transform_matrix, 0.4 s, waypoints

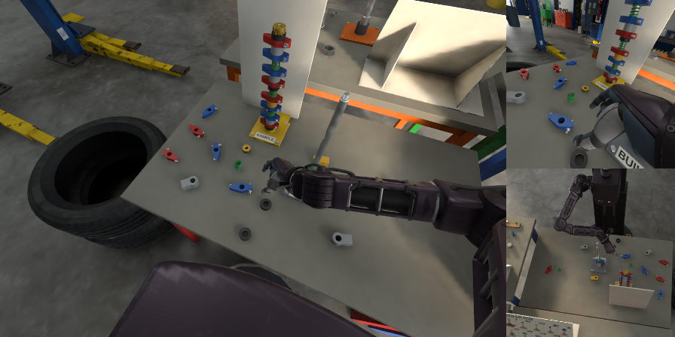R 380 114 820, -19 46 -87, 93 38 -1, 36, tips 12 6 105, 12 73 106, 6 37 62, -8 34 56, -18 32 50. Base. Head 24 59. Camera 113 27 1335, 47 22 -85, 41 -91 0
matrix: -0.326 0.925 -0.194 0.380 0.803 0.380 0.459 0.114 0.499 -0.006 -0.867 0.820; gripper: 0.036; thumb: 0.012 0.006 0.105; index: 0.012 0.073 0.106; middle: 0.006 0.037 0.062; ring: -0.008 0.034 0.056; little: -0.018 0.032 0.050
base: 0.000 0.000 0.000
head: 0.427 1.022

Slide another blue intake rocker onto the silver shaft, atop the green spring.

matrix: -0.375 0.901 -0.218 0.386 0.780 0.434 0.450 0.155 0.500 -0.001 -0.866 0.772; thumb: 0.013 0.006 0.104; index: 0.012 0.073 0.105; ring: -0.008 0.034 0.055; little: -0.018 0.033 0.050
